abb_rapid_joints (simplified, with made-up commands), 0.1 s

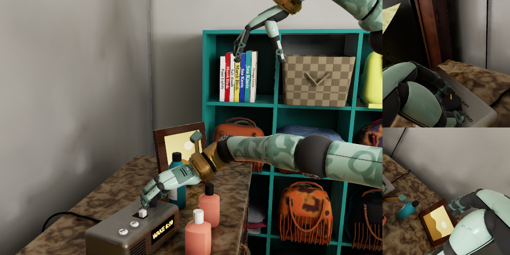R joints 154 -9 17 29 -12 -87 16, 450 -75 1120, 0 0 -100, 100 0 0, 81, tips 13 -10 103, 18 89 104, 3 90 105. L joints 93 -10 59 28 58 69 -40, 628 103 825, 65 -5 -76, -26 -95 -15, 21, tips 13 -22 104, 18 -56 105, 3 -55 105. Torso joints 536. Camera 252 734 1155, 40 -89 -23, -91 -41 0
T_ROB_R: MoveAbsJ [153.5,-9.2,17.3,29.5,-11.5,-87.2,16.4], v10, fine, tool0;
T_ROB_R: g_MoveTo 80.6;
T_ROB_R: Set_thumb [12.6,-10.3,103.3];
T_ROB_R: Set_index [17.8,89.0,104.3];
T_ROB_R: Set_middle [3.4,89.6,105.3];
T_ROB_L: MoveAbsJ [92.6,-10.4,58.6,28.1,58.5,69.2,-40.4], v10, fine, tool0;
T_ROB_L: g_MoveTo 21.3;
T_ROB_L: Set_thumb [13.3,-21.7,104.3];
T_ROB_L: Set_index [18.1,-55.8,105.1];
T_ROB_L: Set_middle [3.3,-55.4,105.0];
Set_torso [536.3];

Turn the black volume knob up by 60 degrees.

T_ROB_R: MoveAbsJ [153.4,-9.2,17.3,29.3,-11.5,-87.2,16.4], v10, fine, tool0;
T_ROB_L: MoveAbsJ [95.3,-5.3,57.7,38.7,56.7,68.0,-36.8], v500, fine, tool0;
T_ROB_L: g_MoveTo 6.3;
T_ROB_L: Set_thumb [13.3,-32.7,101.3];
T_ROB_L: Set_index [17.8,-49.4,103.4];
T_ROB_L: Set_middle [3.4,-53.0,104.4];
